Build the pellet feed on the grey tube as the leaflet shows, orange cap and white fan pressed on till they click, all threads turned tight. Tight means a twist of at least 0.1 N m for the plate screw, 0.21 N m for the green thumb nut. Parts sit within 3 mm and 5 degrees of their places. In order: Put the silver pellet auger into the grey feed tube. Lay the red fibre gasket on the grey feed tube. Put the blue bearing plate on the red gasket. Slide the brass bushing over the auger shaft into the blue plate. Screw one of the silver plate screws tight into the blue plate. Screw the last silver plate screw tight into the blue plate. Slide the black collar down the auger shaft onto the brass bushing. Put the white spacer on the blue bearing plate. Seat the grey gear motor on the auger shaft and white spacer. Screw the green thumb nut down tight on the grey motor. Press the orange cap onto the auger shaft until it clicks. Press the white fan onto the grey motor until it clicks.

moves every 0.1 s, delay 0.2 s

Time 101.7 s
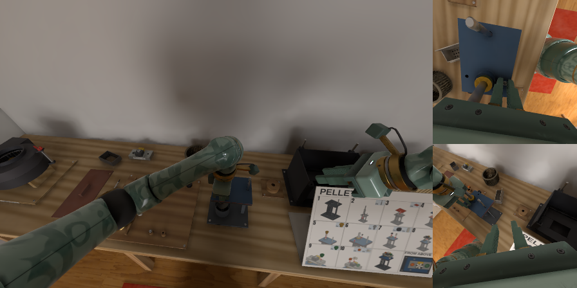C542 R569591317460577550578500563027e638549234 L504628324500600501480500402010e441593294

L500499500500499500497
L501499500500499500497
L501499500500500499497
hold
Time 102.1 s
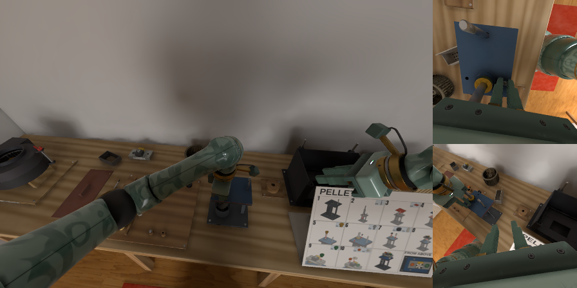C542 R569591317460577550578500563027e638549234 L504628324500600500478500402010e441593294

hold
L500499500500499500510
L500499500500499500505
hold
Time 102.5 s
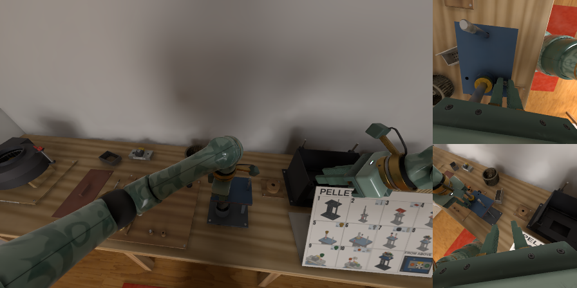C542 R569591317460577550578500563027e638549234 L504628324500600500478500403010e441593294

hold
L500500500500496500500
L500500500500476500500
L500499500500454500500e497495504
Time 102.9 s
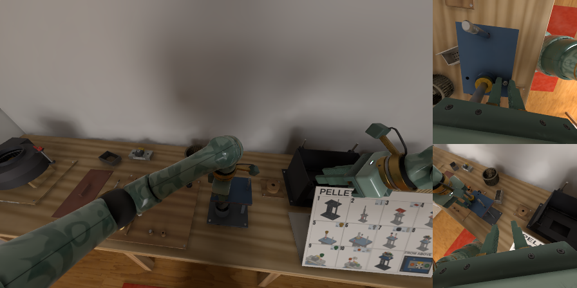C542 R569591317460577550578500563027e638549234 L504628324500600500478500402015e441593294

L500498499500444500500
L499499499500442500500e496494505
L499499500501442500500
L500500500501442500500
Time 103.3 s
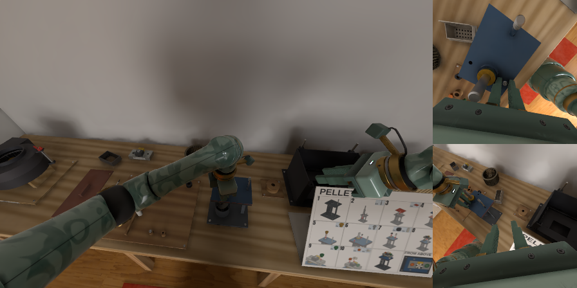C542 R569591317460577550578500563027e638549234 L504628324500600500533500406015e440591296

L500500500500442500500e498494505
L500499499500442500500
L499499499500442500500
L499499500500441500500e498493504
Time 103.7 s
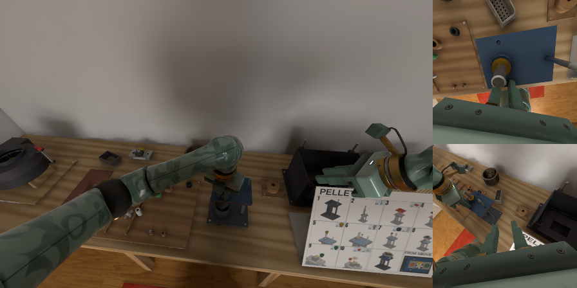C542 R569591317460577550578500563027e638549234 L504628324500600501593500464015e439588298

L500500499500441500500
L500500499500442500500
L500500500500442500500e498494505
L500500500500442500500
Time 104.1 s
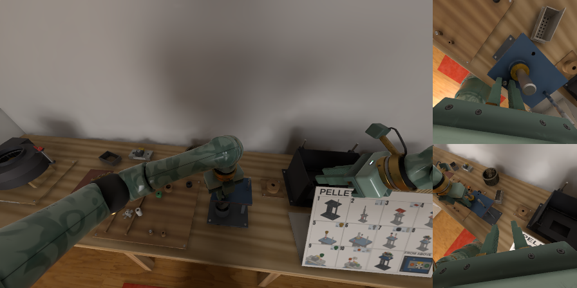C542 R569591317460577550578500563027e638549234 L504628324500600500588500548015e437585300

L499499499500442501500
L500499499500442500500e498493504
L500500500501441500500
L500500500500441500500
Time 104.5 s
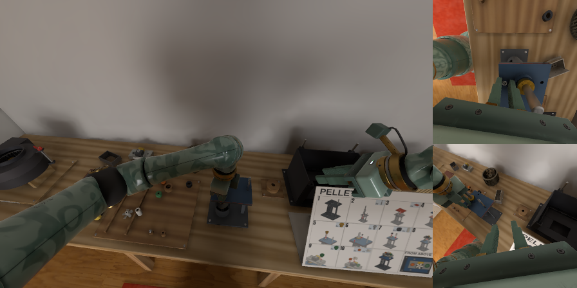C542 R569591317460577550578500563027e638549234 L504628324499600500521500598015e436581303

L499499500500442500500e498493503
L499499500500442500500
L500500499500441500500
L500500499500441500500e499494504
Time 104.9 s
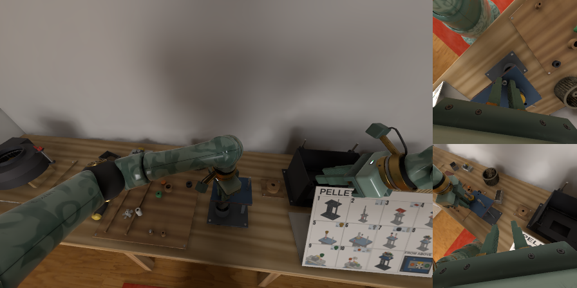C542 R569591317460577550578500563027e638549234 L504628324500600500439500580015e435578304

L500500500500442501500
L500500500500442500500
L500500500501442500500e498494502
L499500499501445500500
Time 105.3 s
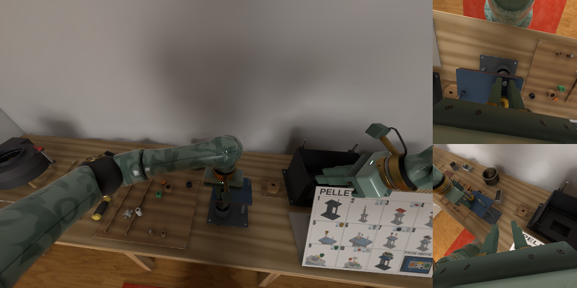C542 R569591317460577550578500563027e638549234 L504628324500600499400500505015e435575306

L500500499500466500500
L500500500500487500500
hold
hold
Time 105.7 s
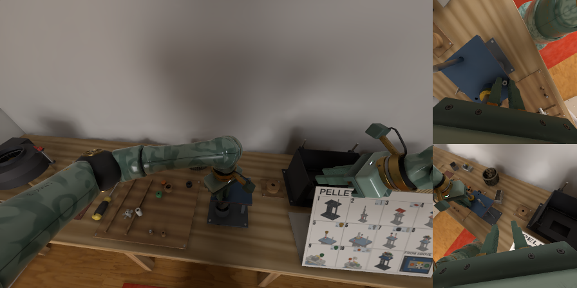C542 R569591317460577550578500563027e638549234 L504628324500600500422500438015e434573307

hold
hold
L500499499500500500492
hold
hold
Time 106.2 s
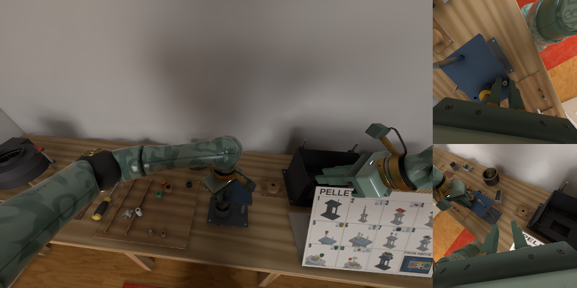C542 R569591317460577550578500563027e638549234 L505629324500600500423500437012e434573307

hold
L499499499500513500497
L499499499500536500497
L499499499499552500500e501509496
L499499499499558500500
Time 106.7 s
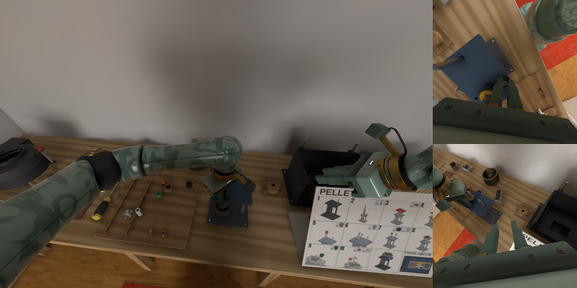C542 R569591317460577550578500563027e638549234 L504629324500600500419500442010e434573307

L499499499499559500500
L499499499500559500500
L499499499500559500500
L499499499499559500500e502509495
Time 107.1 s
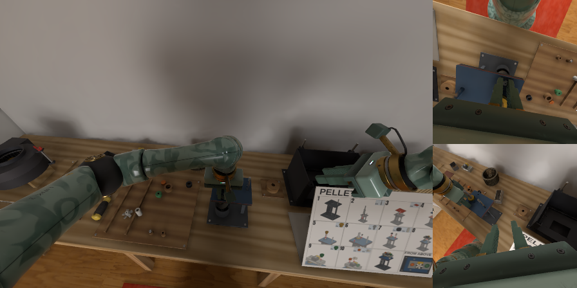C542 R569591317460577550578500563027e637549233 L504629324500600500402500518010e435576305

L499499499499559500500
L499499499499558500500
L499499500500558500500
L499499500500559500500e502508495
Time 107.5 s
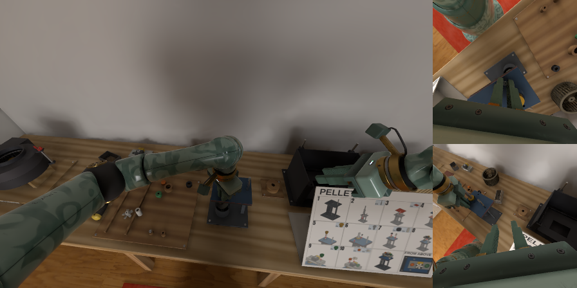C542 R569591317460577550578500563027e637549233 L505629324500600500450500587010e435579303

L499499500500559500500
L499499500500558500500
L499499500500558500500e502507496
L499499500500558500500
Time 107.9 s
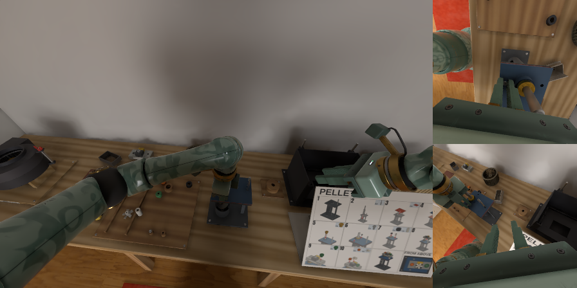C542 R569591317460577550578500563027e637549234 L504629324500600500533500594010e436582302

L499499500500558500500
L499499500500558500500e503507495
L500499501500558500500
L500499501500558500500
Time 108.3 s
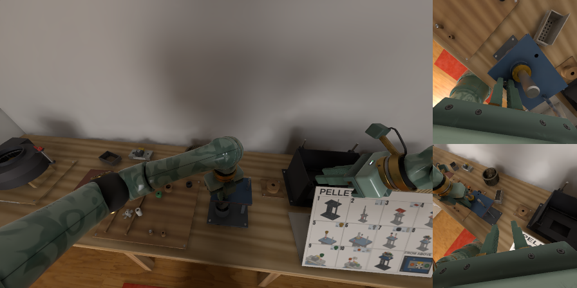C542 R569591317460577550578500563027e638549234 L504629324499600500593500536010e437585300

L500499501500558500500e503507495
L500499501500559500500
L500499501500558499500
L500499501500558499500e503507494
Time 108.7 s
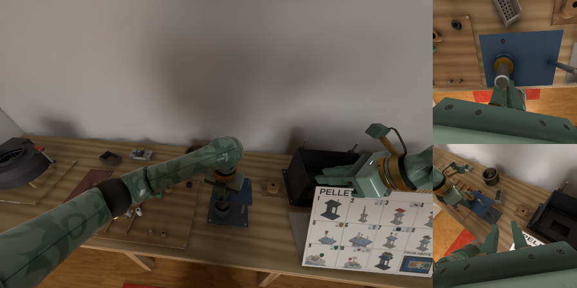C542 R569591317460577550578500563027e638549234 L504629324499600500588501453010e439588298

L501499501500558500500
L501499500500558500500
L501499500500545500500e504506496
L501499500500522499500
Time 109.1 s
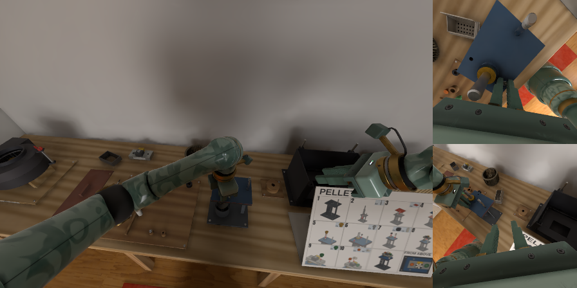C542 R569591317460577550578500563027e638549234 L504629324500600500522500402010e440591296

L501499500500506499500
hold
hold
L501499500500500500510
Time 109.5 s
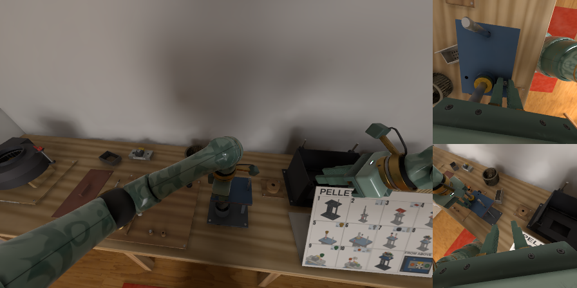C542 R569591317460577550578500563027e638549234 L504629324500600500480500402010e441592295

L501499500500500500505
hold
hold
L499499500500486500500
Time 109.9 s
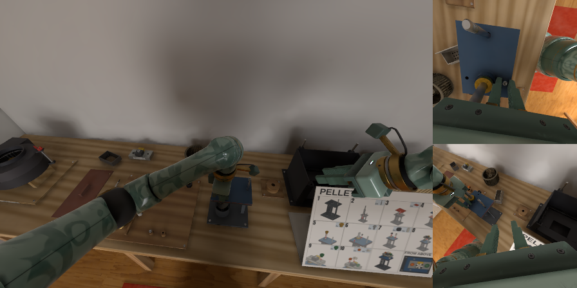C542 R569591317460577550578500563027e638549234 L504629324500600500480500402015e441592295

L499499500500464500500
L500499499500448500500e496495504
L500499499500443500500
L500499499501442500500
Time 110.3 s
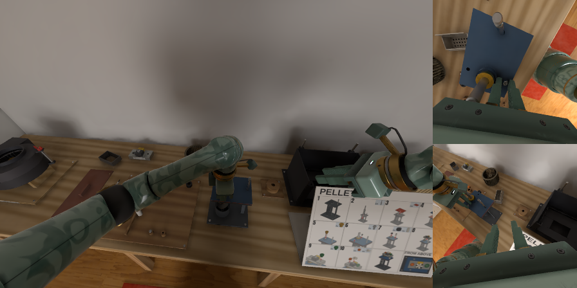C542 R569591317460577550578500563027e638549234 L504629324500600500515500401015e440591296

L499499500501441500500e497494504
L499500500500442500500
L500500500500442500500
L500500500500442500500e497494505
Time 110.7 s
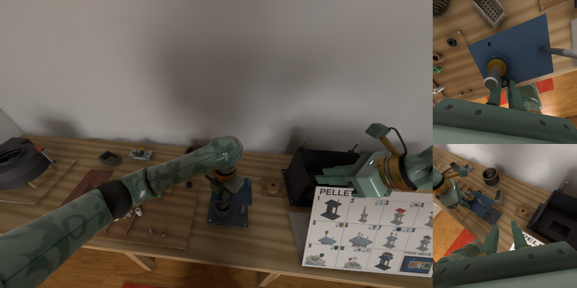C542 R569591317460577550578500563027e638549234 L504628324500600501584501447015e439588298

L500499500500442500500
L500499499500442500500
L499499499501442500500e498494504
L499500499500442501500
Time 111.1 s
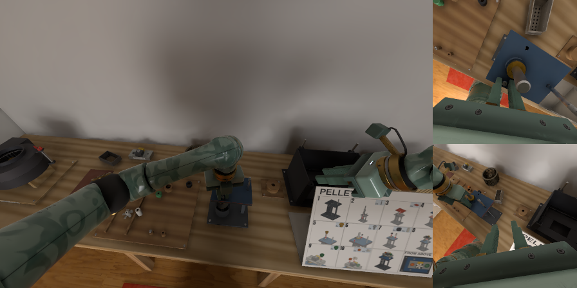C542 R569591317460577550578500563027e638549234 L504628324500600500596500529015e438585300

L500500499500442500500
L500500500500442500500e498493504
L500499500500442500500
L500499499500441500500
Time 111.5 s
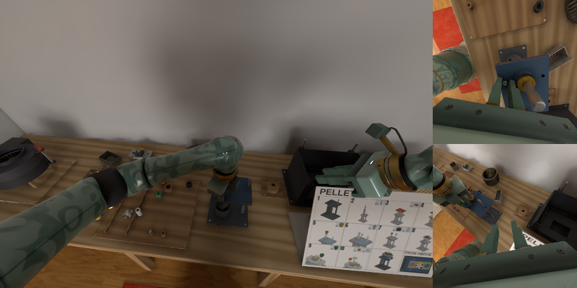C542 R569591317460577550578500563027e638549234 L504628324500600500541500591015e436582302

L499499500501441500500e498494503
L499500500500442500500
L500500500500443500500
L500500499500442500500e499493504
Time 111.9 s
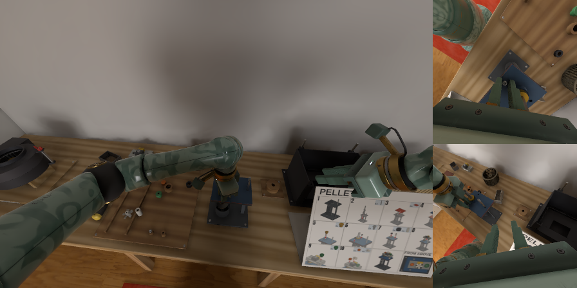C542 R569591317460577550578500563027e638549234 L504629324500600500457500590015e435579304

L500499499500442500500
L499499500500442500500
L499500500500442500500e499495503
L500501500500442500500
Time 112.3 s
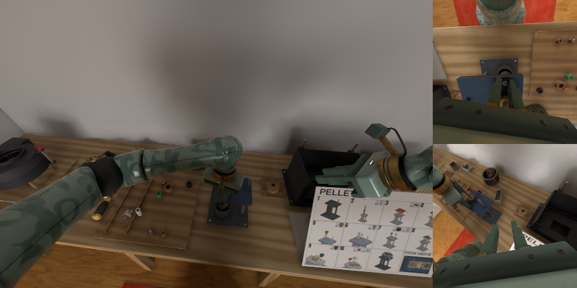C542 R569591317460577550578500563027e638549234 L505628324500600500403500526015e435576305

L500501499501442501500
L500500499501455501500
L500499499500477500500
hold
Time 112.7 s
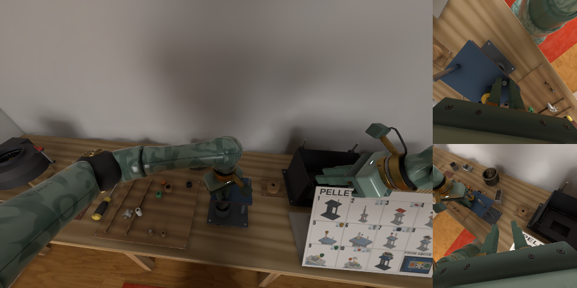C542 R569591317460577550578500563027e638549234 L504629324499600500416500446015e434573307

hold
hold
L500500500500500500492
hold
